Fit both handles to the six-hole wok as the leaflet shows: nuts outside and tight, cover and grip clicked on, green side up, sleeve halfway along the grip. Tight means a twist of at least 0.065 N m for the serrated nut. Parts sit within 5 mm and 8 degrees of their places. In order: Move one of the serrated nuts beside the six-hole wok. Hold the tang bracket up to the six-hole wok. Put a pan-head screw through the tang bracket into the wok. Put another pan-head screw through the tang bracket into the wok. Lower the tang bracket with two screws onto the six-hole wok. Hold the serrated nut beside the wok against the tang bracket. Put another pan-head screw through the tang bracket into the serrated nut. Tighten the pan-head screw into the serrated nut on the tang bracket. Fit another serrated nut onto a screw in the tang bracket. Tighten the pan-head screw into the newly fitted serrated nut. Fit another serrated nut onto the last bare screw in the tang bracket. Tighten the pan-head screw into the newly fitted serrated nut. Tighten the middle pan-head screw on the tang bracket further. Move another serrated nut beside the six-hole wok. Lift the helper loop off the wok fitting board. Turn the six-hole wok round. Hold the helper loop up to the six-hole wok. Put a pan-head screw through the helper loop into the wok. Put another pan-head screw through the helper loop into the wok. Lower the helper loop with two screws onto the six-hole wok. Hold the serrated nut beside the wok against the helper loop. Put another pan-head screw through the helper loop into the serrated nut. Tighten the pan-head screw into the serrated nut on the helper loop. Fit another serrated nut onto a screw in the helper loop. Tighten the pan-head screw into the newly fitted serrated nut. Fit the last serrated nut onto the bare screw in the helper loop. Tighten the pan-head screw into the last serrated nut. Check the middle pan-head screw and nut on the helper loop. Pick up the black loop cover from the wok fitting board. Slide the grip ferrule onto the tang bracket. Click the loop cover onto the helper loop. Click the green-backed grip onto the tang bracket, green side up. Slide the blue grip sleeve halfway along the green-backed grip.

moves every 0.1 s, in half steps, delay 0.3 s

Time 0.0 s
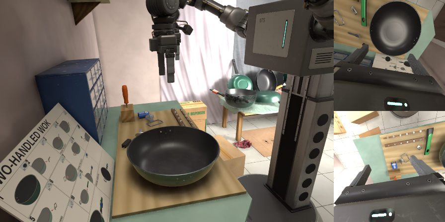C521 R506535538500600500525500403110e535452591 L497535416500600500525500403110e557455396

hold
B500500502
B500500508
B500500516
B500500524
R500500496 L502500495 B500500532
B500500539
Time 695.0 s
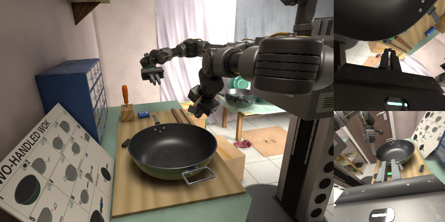C521 R485557490527527408404500472012e534526581 L527581446488580559439448559007e555517345

L528488447509526529500
L528490447508526532500
L528490447508526532500
L526492446508524532500
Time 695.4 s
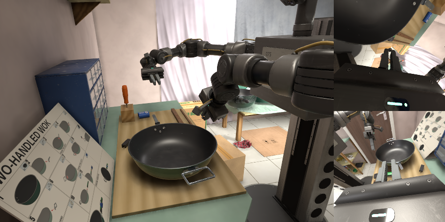C521 R485557490527527408404500472012e534526581 L532579436485573566463434565007e566521330

L523494445508522532500e580520445
L519496447509522533500e580520454
L519498445507522534500e581520456
L516500444507520534500e580522463
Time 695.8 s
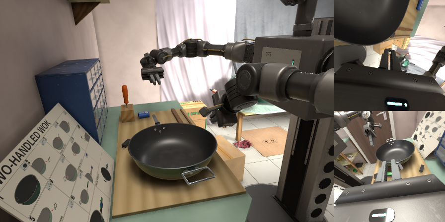C521 R485557490527527408404500472012e534526581 L539576423482565574494424565007e581526317

L513500443505520535500
R503502492 L511504442505518535500
R510510456 L511508442506518537500
R520518414 L508508441506518537500
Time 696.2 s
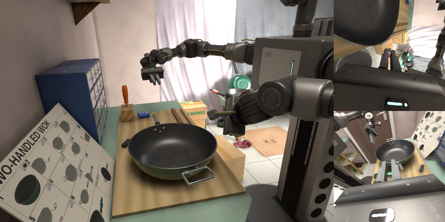C521 R485557490527527408404500472012e534526581 L542576412479556580522422559007e598530308

R526524389500502500500 L505508440506516537500
R528526384 L505510438506514537500
R527524386 L505510440504514538500
R527522386500502500500 L505510440504514538500
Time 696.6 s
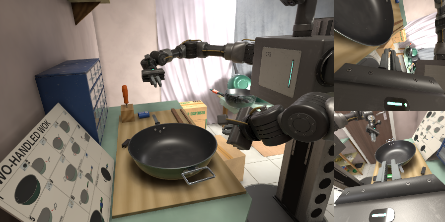C521 R486558482527528408404500472012e532527578 L544577400477547585548429552007e612534304

R525524387500504500500 L506510438505512540500
R525524387 L506512436505510540500
R527526386 L504514437505510540500
R527526386500502500500 L501518440503510540500
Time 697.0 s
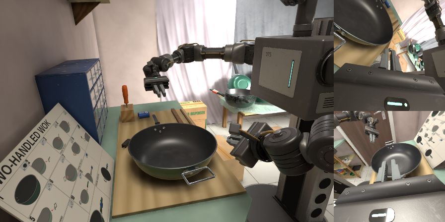C521 R492563458526528408404500473012e525532567 L545579388475537590570443543007e622536302

R524524385500504500500 L494520445503508540500
R525524387 L493522451502506539500
R526524389e483514406 L490526459502506539500
R525526392501502502500e489514406 L488528464503506540500e479516503
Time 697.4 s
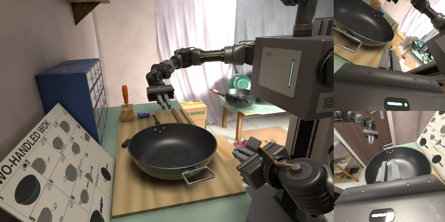C521 R497569435525528407403500474012e519537552 L546582375472526593586464536007e628538301

R523530401501504502500 L482530471505504540500
R520536414 L477534475503502540500
R517548428 L470542479503500540500
R513556439 L461544478503500540500
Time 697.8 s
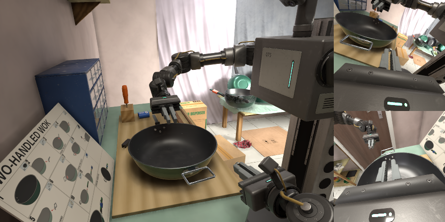C521 R501573412524528407403500475012e515541533 L543587366471515594595489531007e626541302

R512564450 L450540481503500534500
R510566460 L438532489503500525500
R508552470 L420520499502498514500
R504536480 L408512510500498504500
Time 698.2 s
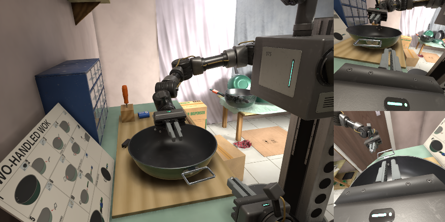C521 R505582396523528407403500476012e516548518 L537595361470504595594516530007e618550304

R502520490 L413504531
L429500551
L452498553
L470498540
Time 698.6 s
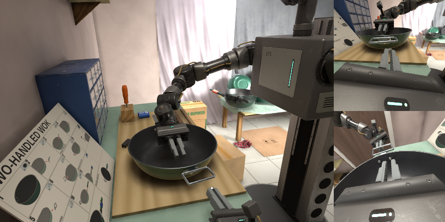C521 R506593389523528407403500476012e518555510 L523600360469499595592527530007e605561311

L486498522
hold
hold
hold
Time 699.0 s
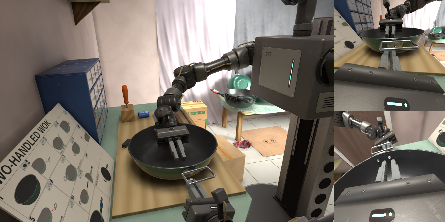C521 R506594389523528407403500476012e519555510 L512600369469499595592526530007e596562315

L500500500
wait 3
R507508472 L500500504504504489500
R513514448500498504500 L499500507509508476500
R514514454491488537500 L498500510510510469500
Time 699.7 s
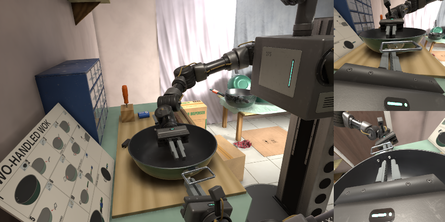C521 R506594389522528407403500477012e519555510 L511600370469499595592526530007e595562315

R504504480481480573500 L497500508508510470500
R500498500475474593500 L497498512508510470500
R499498503476472595500 L498498514508510470500
R500500500477470597500 L498500510505508469500
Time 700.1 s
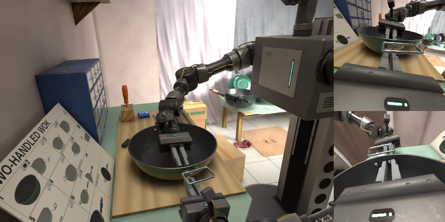C521 R508596381523528407404490473012e520556502 L511600371473499596595512527007e593563316

R501500497477470597500 L497500508506508471500
R500500500476470595500 L499500507504508476500
R501500502476472591500 L499500507503506483500
R502502495484482560500 L500500504
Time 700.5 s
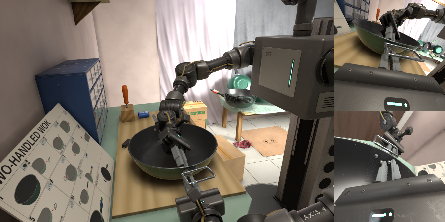C521 R508596381522529407445424464012e520551500 L510600374480500598597488520007e590563318

R505502487 L501500502501500497500
R505504487 L500500500
R502502495
hold
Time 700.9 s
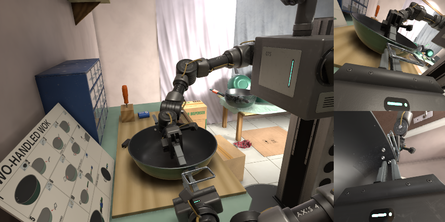C521 R508597380522528407496405470012e520547497 L510600375483500599596477516007e588563320

hold
hold
hold
L503500501
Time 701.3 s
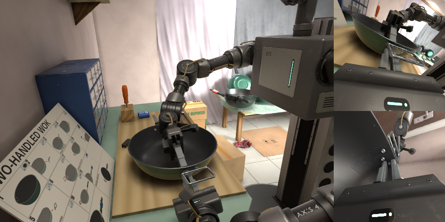C521 R509597379522528407496405470012e520547495 L510600375483499599596477516007e588564320

hold
hold
L500500500
hold
hold
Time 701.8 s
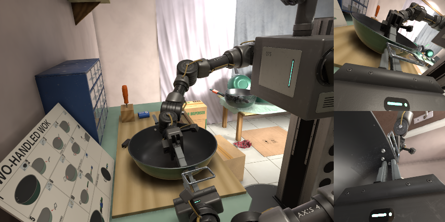C521 R509597379522528407496405470012e520547495 L510600375483499599596477517007e588564320

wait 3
L498498505
L497498508
L497498508
L498498505
L500498504
hold
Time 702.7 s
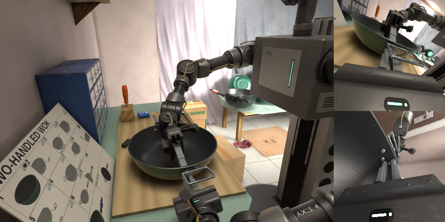C521 R509597379522528407496405470012e520547495 L510600375483499599596477516007e588564320

L499498503
L499498503
hold
hold
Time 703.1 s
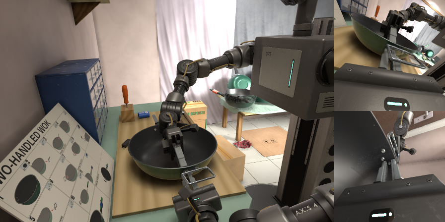C521 R509597379522528407496405470012e520547495 L510600377483499599596477516007e588563320

R500500500500500500488
hold
hold
hold
hold
